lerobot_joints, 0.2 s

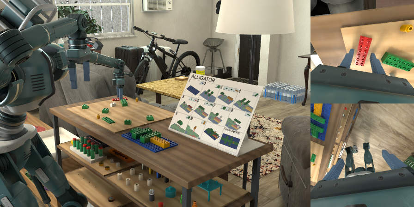R joints 124 39 -89 115 -56 98 -101, 332 -120 327, 0 0 -100, 0 -100 0, 110. L joints 103 90 -135 37 -63 72 -27, 207 790 32, -1 0 -100, 51 -86 0, 47. Torso joints 383. Base. Camera 825 -1292 590, -18 95 -27, 98 18 -1
{"right_j1.pos": 124.2, "right_j2.pos": 38.7, "right_j3.pos": -89.1, "right_j4.pos": 115.3, "right_j5.pos": -56.1, "right_j6.pos": 98.1, "right_j7.pos": -100.7, "right_grip.pos": 100, "left_j1.pos": 102.8, "left_j2.pos": 89.8, "left_j3.pos": -135.3, "left_j4.pos": 36.9, "left_j5.pos": -63.3, "left_j6.pos": 71.5, "left_j7.pos": -27.0, "left_grip.pos": 42, "t1.pos": 383.3, "forward.pos": 0.0, "left.pos": 0.0, "turn_left.pos": 0.0}

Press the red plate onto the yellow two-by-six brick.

{"right_j1.pos": 124.2, "right_j2.pos": 38.7, "right_j3.pos": -89.1, "right_j4.pos": 115.3, "right_j5.pos": -56.1, "right_j6.pos": 98.1, "right_j7.pos": -100.7, "right_grip.pos": 100, "left_j1.pos": 99.7, "left_j2.pos": 88.2, "left_j3.pos": -137.6, "left_j4.pos": 35.6, "left_j5.pos": -57.9, "left_j6.pos": 69.6, "left_j7.pos": -28.5, "left_grip.pos": 36, "t1.pos": 383.3, "forward.pos": -0.1, "left.pos": -0.1, "turn_left.pos": 0.0}
